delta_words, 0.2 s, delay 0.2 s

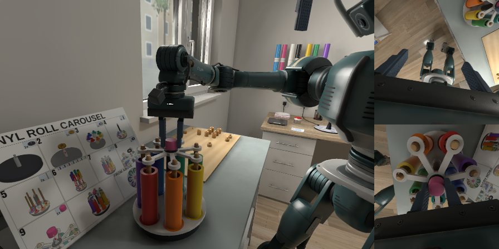R -34 195 481, 0 100 0, -100 0 8, 31. L 210 -76 311, 0 100 0, -32 0 95, 110. Base. Camera 426, 1 29 96, 100 -4 0

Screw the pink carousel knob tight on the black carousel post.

R up 2 tipaway 0 open 11 L right 0 B500500500
